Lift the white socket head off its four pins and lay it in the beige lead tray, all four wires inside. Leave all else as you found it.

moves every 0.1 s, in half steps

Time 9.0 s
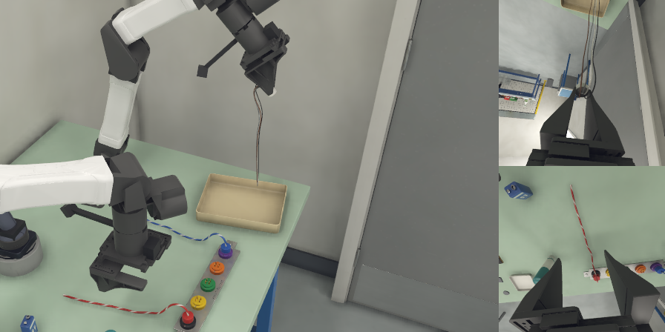C539 R446713431498600499526501596075 L520659516567573488519498598021

hold
hold
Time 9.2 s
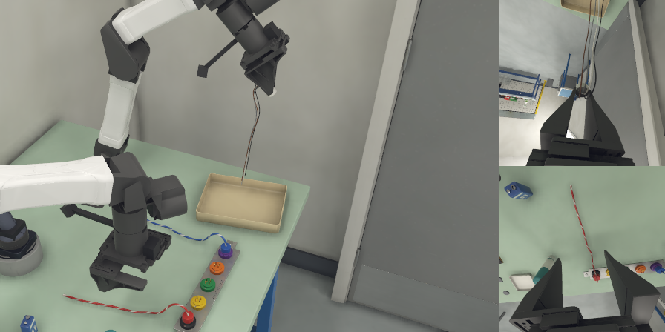C539 R446713431498600499526501596075 L520659516567573488519498598021

hold
hold
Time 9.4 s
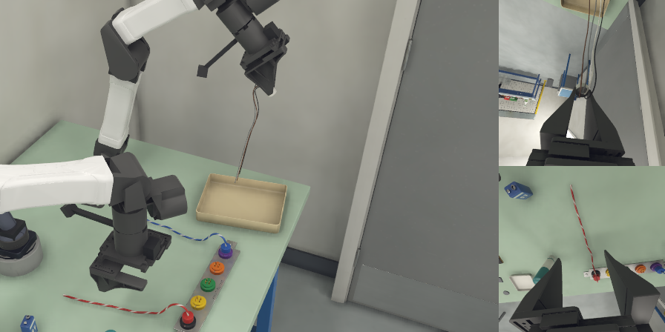C539 R446713431498600499526501596075 L520659516567573488519498598021

hold
hold
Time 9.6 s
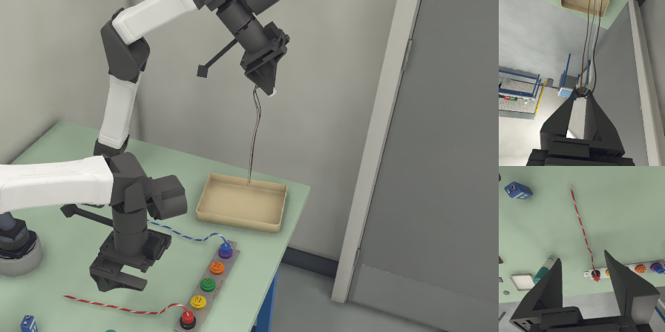C539 R446713431498600499526501596075 L520659516567573488519498598021

hold
hold
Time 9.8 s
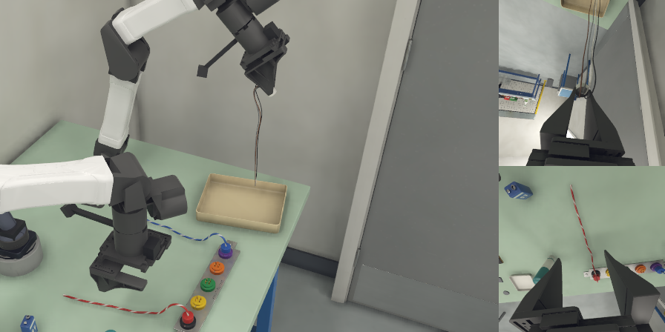C539 R446713431498600499526501596075 L520659516567573488519498598021

hold
hold
